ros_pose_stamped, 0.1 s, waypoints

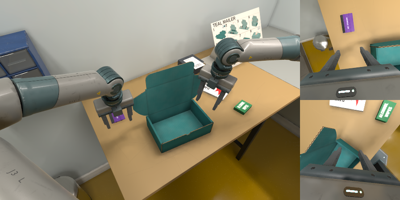R 575 -135 124, 11 6 -99, -86 -50 -12, 70. L 624 250 121, 22 1 -98, 5 -100 0, 83. Base. Camera 141 252 692, 68 -20 -71, -34 -94 -6
right_pose: {position: {x: 0.5748, y: -0.1345, z: 0.1239}, orientation: {x: -0.866, y: 0.496, z: -0.031, w: 0.052}}
right_gripper: {position: 0.0704}
left_pose: {position: {x: 0.6240, y: 0.2502, z: 0.1214}, orientation: {x: -0.994, y: -0.027, z: -0.109, w: 0.002}}
left_gripper: {position: 0.0829}
base: {forward: 0.0000, left: 0.0000, turn_left: 0.000}

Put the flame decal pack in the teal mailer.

right_pose: {position: {x: 0.5740, y: -0.1531, z: 0.1239}, orientation: {x: -0.832, y: 0.551, z: -0.027, w: 0.051}}
right_gripper: {position: 0.0735}
left_pose: {position: {x: 0.6540, y: 0.2712, z: 0.1221}, orientation: {x: -0.993, y: -0.027, z: -0.115, w: 0.004}}
left_gripper: {position: 0.0875}
base: {forward: 0.0001, left: 0.0001, turn_left: 0.001}
